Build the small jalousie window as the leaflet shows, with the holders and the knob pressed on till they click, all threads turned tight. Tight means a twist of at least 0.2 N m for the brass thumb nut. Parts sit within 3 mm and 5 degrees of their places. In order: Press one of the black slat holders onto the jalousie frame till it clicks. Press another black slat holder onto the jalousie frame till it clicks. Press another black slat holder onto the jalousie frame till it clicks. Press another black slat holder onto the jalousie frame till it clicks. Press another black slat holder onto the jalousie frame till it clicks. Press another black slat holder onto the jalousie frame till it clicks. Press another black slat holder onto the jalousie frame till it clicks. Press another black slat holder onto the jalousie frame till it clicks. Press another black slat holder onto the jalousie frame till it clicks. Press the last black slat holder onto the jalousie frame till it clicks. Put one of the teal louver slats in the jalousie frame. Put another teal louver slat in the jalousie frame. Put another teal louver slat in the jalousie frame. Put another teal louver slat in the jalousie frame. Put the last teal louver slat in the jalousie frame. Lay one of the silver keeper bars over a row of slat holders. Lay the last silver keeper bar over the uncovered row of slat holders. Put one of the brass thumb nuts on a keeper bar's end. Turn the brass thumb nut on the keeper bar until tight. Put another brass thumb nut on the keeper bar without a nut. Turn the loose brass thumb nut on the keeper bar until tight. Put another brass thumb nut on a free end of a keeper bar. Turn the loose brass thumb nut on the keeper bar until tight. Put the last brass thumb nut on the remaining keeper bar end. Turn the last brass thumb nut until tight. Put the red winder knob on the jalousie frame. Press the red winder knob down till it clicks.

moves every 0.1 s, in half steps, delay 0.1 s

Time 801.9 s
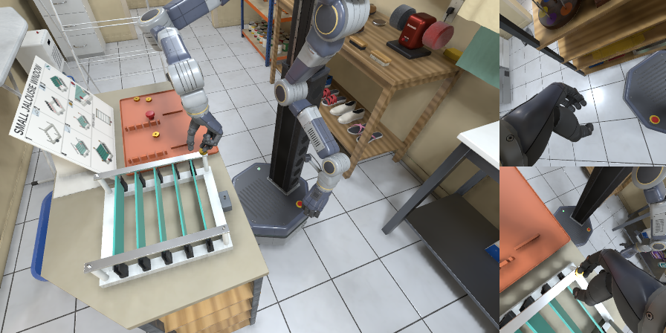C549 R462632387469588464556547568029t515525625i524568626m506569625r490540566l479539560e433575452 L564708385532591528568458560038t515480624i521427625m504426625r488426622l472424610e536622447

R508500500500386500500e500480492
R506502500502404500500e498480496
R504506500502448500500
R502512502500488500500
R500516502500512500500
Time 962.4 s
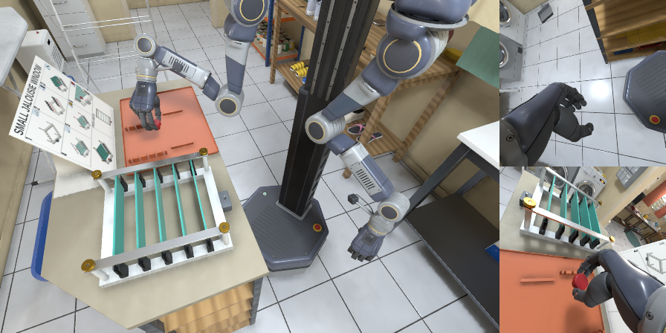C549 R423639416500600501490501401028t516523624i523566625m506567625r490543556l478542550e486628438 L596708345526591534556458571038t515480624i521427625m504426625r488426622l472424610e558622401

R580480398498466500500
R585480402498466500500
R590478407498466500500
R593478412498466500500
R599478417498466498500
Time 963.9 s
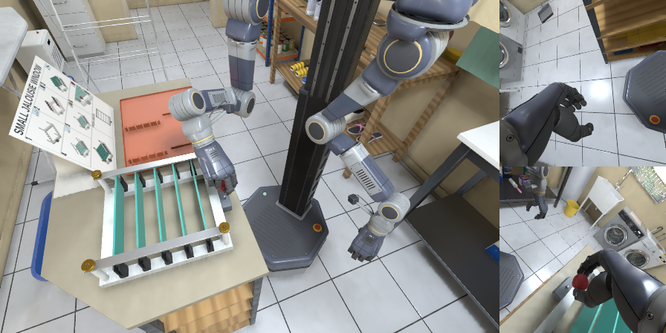C549 R483645359500600501561501421028t515523624i523566625m506567625r489543556l478542550e493628439 L597708345526591534556458571038t515480624i521427625m504426625r488426622l472424610e558622401

hold
hold
hold
hold
R501510504500498500500
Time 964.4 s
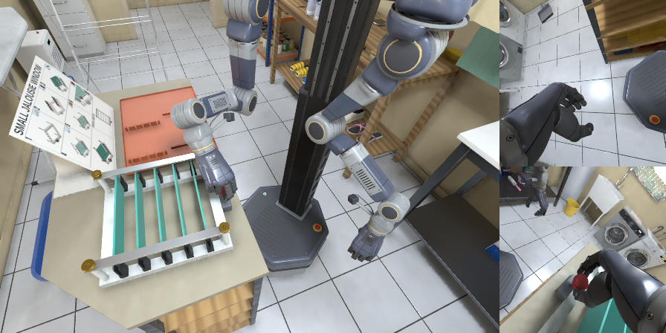C549 R482648359500600500561500420028t515523624i523566625m506567625r489543556l478542550e494628440 L597708345526591534556458571038t515480624i521427625m504426625r488426622l472424610e558622401

R501520504
R500520502
R500516500
R502516502
R502514502
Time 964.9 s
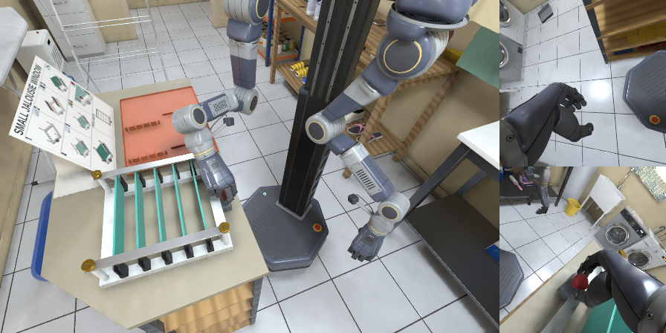C549 R482653359500600500561500421028t515523624i523566625m506567625r489543556l478542550e494629441 L597708345526591534556458571038t515480624i521427625m504426625r488426622l472424610e558622401

hold
R500502502
hold
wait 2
Rt502520495
hold
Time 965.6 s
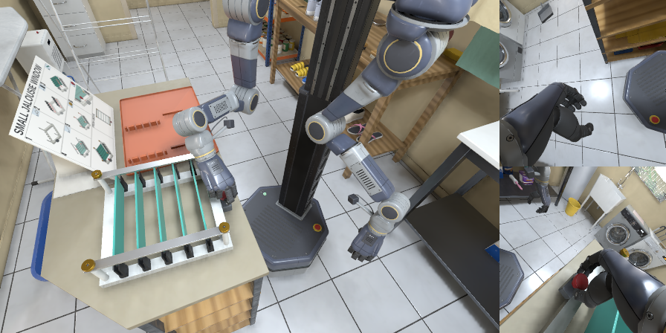C549 R482655360500600500561500421028t515524624i523566625m506567625r489543556l478542550e495629442 L597708345526591534556458571038t515480624i521427625m504426625r488426622l472424610e558622401

hold
hold
Rt501510498i500495499m500495498
Rt499500500i500499500m500499500
Rt500499500i500502500m500502500
Rt500497500i499503500m500503500
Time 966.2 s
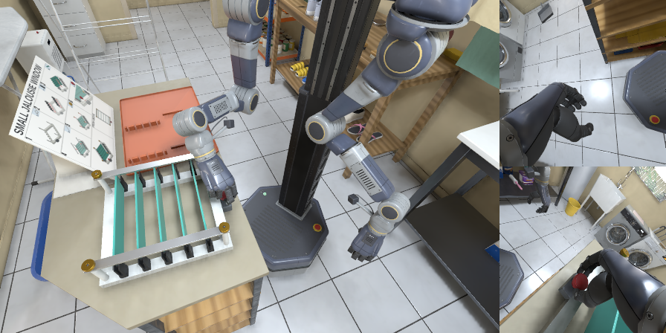C549 R482655359500600500561500421030t515522624i524567625m506567626r489543556l478542550e495629442 L597708345526591534556458571038t515480624i521427625m504426625r488426622l472424610e558622401

Rt500497500i500504500m500504500
Rt500494500i500508500m500508500r500499502l500499501
Rt500497500r500498505l500499503
Rr500499504l501498506
Rr500498507l500499504
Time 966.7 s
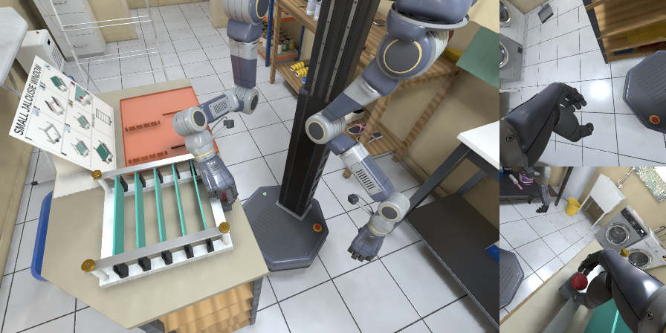C549 R482655360500600500561500421043t515517624i523575625m506575626r490542558l478541551e495629442 L597708345526591534556458571038t515480624i521427625m504426625r488426622l472424610e558622401

Rl501499502
R500498502l500500502
Rr500500502
R500484502r500500502
R502458502l501500502
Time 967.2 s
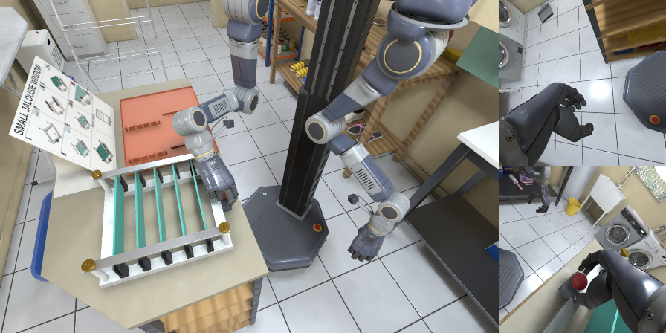C549 R482654360500600500561500421044t515517624i523576625m506577626r490540565l478540557e495629442 L597708345526591534556458571038t515480624i521427625m504426625r488426622l472424610e558622401

R500456502
R497476504
Rl500500501
hold
hold
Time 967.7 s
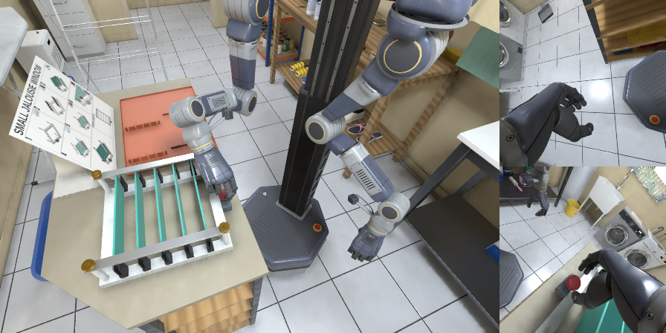C549 R481647360500600500561500421044t515517624i523576625m506577626r490540566l478540559e493628440 L597708345526591534556458571038t515480624i521427625m504426625r488426622l472424610e558622401

hold
hold
hold
R502500502
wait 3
R502500500t500508500i500492500m500491499
Rt500512500i500488500m500487499
Ri500488500m500487500
R500500502t500510500i500489500m500489500
Rt500503500i500495500m500495500
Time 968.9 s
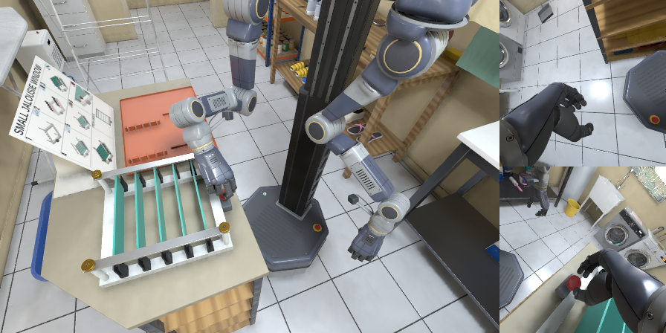C549 R482648360500600500561500421022t515528624i524565625m506564625r490540566l478540559e493628440 L597708345526591534556458571038t515480624i521427625m504426625r488426622l472424610e558622401

Rt500503500i500496500m500496500
Rt500503500
Rt500499500m500499500
Rt501508498i499495499m500495498r500500499
Rt500502500i500499500m501500500r501500500
